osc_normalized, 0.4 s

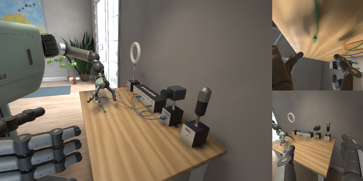R 420 -233 274, 57 82 -7, 83 -56 4, 126, tips 0 -75 145, 23 74 147, 0 74 147, -23 74 147. L 352 315 72, 40 -57 -72, 75 65 -9, 86, tips 0 56 146, 23 -102 129, 0 -48 147, -23 -99 132. Base. Camera 581 -414 426, -6 93 -35, 99 9 6

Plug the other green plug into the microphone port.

[0.002, 0.000, -0.001, 0.000, 0.000, 0.000, -1.00, 0.000, 0.000, 0.000, 0.000, 0.000, 0.000, 0.000, 0.000, 0.000, 0.000, 0.000, 0.000, -0.047, -0.105, -0.145, 0.071, 0.070, -0.230, 0.08, 0.000, -0.057, -0.019, 0.000, 0.000, 0.000, 0.000, 0.084, -0.088, 0.000, 0.000, 0.000, 0.000, 0.000, 0.000]
